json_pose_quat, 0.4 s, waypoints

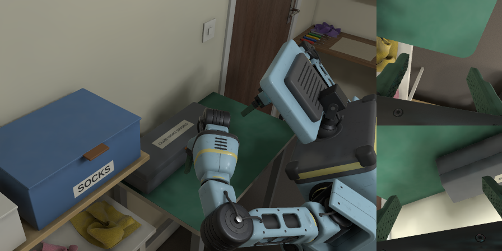R 428 -178 185, 56 -12 -82, 33 94 8, 108. L 476 239 157, 12 10 -99, -97 23 -10, 77. Base. Camera 201 1046 966, 30 -75 -59, -91 -41 6
{"right": {"position": [0.428, -0.178, 0.185], "rotation": [0.300, 0.173, 0.938, -0.010], "gripper": 0.108}, "left": {"position": [0.476, 0.239, 0.157], "rotation": [0.078, -0.621, 0.780, 0.000], "gripper": 0.077}, "base": [0.000, 0.000, 0.000]}

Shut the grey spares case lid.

{"right": {"position": [0.427, -0.178, 0.186], "rotation": [0.298, 0.174, 0.938, -0.013]}}
